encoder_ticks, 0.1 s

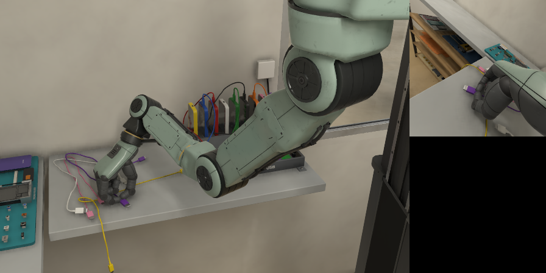R joints 56 35 65 39 -103 -79, 498 -393 847, -6 10 -99, 83 55 1, 0, tips 22 46 129, 25 63 131, 8 53 89, -14 48 79. Torso joints 645. Camera 285 672 1612, -2 -88 -47, -100 2 -1
2682,2444,2793,2487,874,1153,0,22,46,129,25,63,131,8,53,89,-14,48,79,645

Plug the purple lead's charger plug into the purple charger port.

2682,2444,2789,2486,877,1151,0,22,50,128,26,60,129,8,53,89,-14,49,79,645
